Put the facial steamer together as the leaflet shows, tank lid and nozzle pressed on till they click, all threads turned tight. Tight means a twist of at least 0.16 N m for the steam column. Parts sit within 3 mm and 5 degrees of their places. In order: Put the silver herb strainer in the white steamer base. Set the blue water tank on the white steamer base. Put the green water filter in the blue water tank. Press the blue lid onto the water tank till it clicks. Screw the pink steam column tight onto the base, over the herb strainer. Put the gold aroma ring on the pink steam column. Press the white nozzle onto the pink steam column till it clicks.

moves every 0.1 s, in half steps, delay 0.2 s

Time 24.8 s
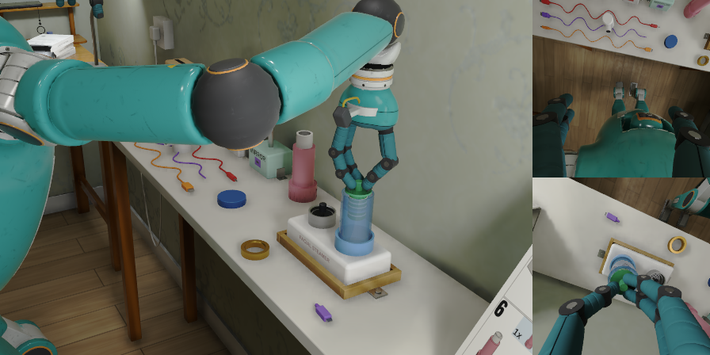C524 R538604468498600499418499557003t500490645i512511647m488509647e495554409 L418552549500600500562500421126t500575645i512426647m488426647e378517608

R500508500
R500504500
hold
hold
hold
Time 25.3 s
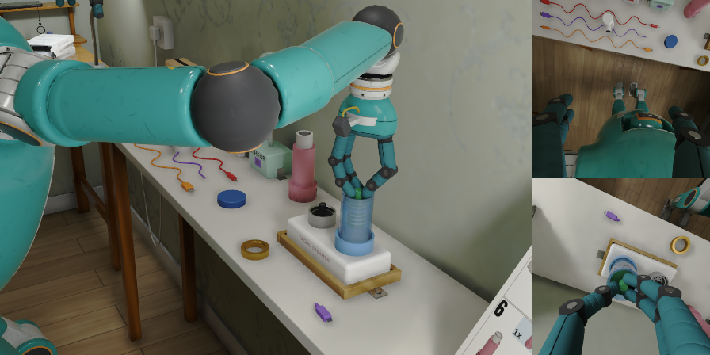C524 R538606468498600499418499557003t500490645i512511647m488509647e495555409 L417552549500600500562500421126t500575645i512426647m488426647e378517608

Rt500501500i500498500m500499500
Rt500501500i500499500m500499500
Rt500498500i500502500m500502500
Rt500497500i500503500m500503500
R500498500t500496500i500505500m500504500
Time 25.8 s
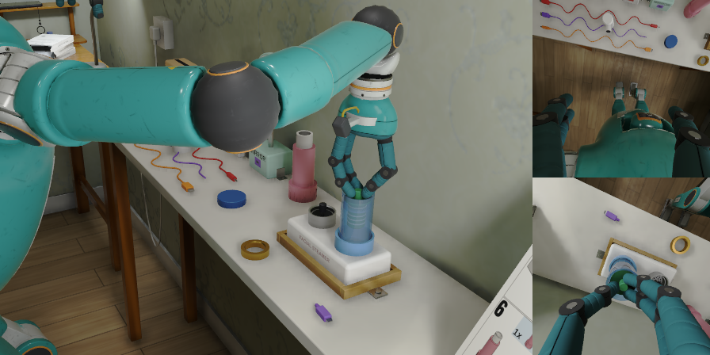C524 R538606468498600499418499557004t500489646i512511647m488510647e495555409 L418552549500600500562500421126t500575645i512426647m488426647e378517608

R500492500t500491500i500509500m500509500
R500476500t500480500i500519499m500519499
R494460506t500470499i500526499m500527499
R476456528500496500500t500473500i500526500m500527500e507492513
R456464551500494500500t500484500i500517500m500518500e512496520
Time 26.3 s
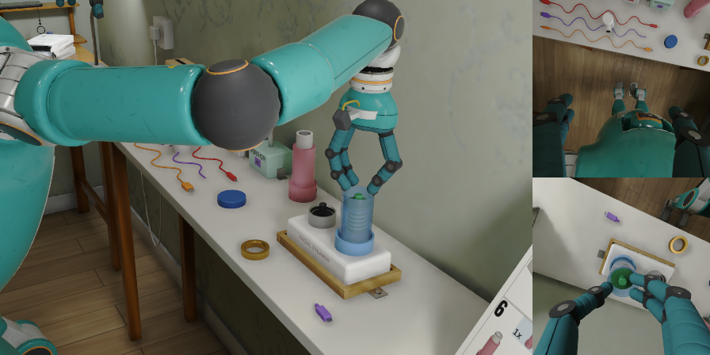C524 R538601468498600499418499557040t500470645i512528646m488527646e495554409 L418552549500600500562500421126t500575645i512426647m488426647e378517608

R445490568501496498500i500508500m500509500
R438514575501496498500t500499500
R438530575500494500500
R438538575500494500500
R439542574502494501500
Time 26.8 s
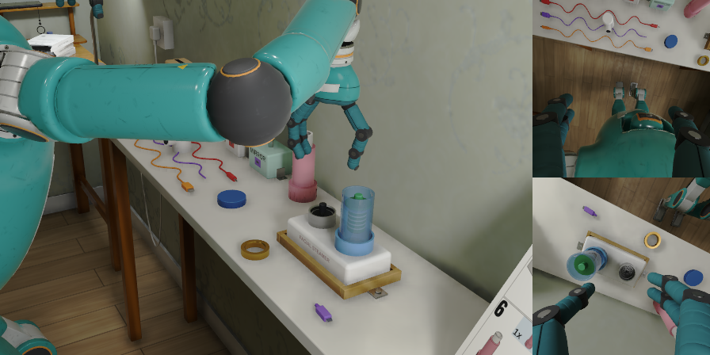C524 R523600486499600499415500553072t500455645i512544646m488544646e499557417 L417552549500600500562500421126t500575645i512426647m488426647e378516608

R440544572502494501500
R441548570500494500500
R441550570500494500500
R443550571502496501500
R444552569502496501500
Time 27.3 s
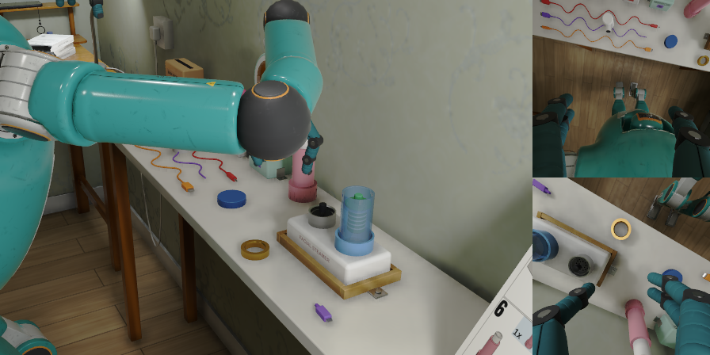C524 R506613505500600499412500548072t500455645i512544646m488544646e505568432 L418552549500600500562500421126t500575645i512426647m488426647e378516608

R443556567500494500500
R445556566501494498500e504536568
R447556562501494498500
R453552556
R465542542502496501500
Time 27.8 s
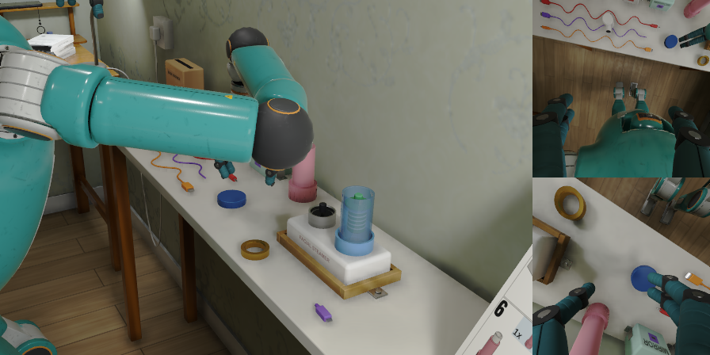C524 R491628523500600499410500544072t500455645i512544646m488544646e507579451 L418552549500600500562500421126t500575645i512426647m488426647e378516608

R478532527
R490518510
hold
R500500500
hold
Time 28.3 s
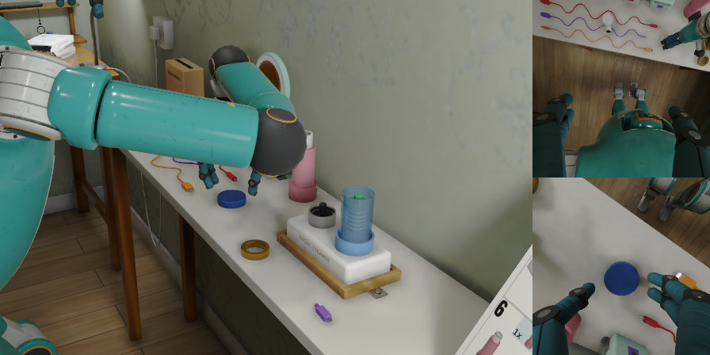C524 R485635530500600500409500542072t500455645i512544646m488544646e506584458 L418552549500600500562500421126t500575645i512426647m488426647e378516608

R500502500t500504500i500496500m500496500
R500514500t500505500i500495500m500495500
R501526498t500505500i500495500m500495500
R501526498t500505500i500495500m500495500
R498520499t500505500i500495500m500495500
R498512499t500505500i500495500m500495500
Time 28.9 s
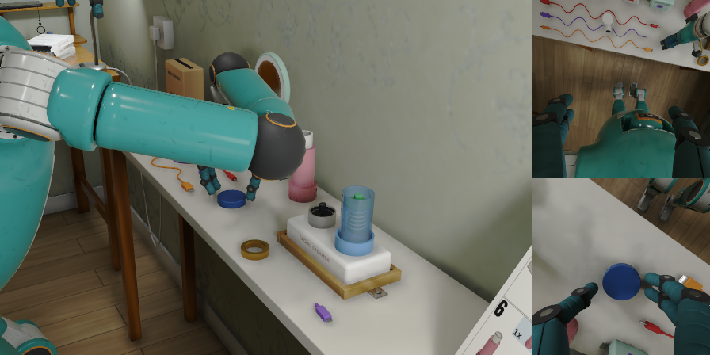C524 R486639530500600500409500542062t500460645i512539646m488539646e505586457 L418552549500600500562500421126t500575645i512426647m488426647e378516608

R500504500t500505500i500495500m500495500
Rt500505500i500495500m500495500
Rt500501500i500495500m500495500
Rt500506499
Rt500519495i500487497m500487497
R500496500t500531489i500479494m500479494
